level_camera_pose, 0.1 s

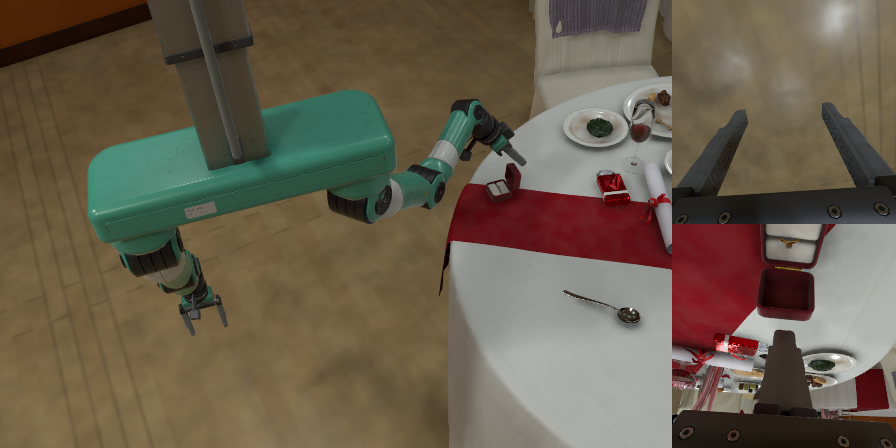R 310 1350 1523, 57 81 15, -25 0 97, 0. L -554 1668 1318, 0 100 0, -97 0 -23, 80. Base. Camera 2195, -9 70 71, 99 12 0
R577837631557581515475500597000 L361917579500600500403500477080 B500500500

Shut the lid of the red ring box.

R579841631557581515474500597000
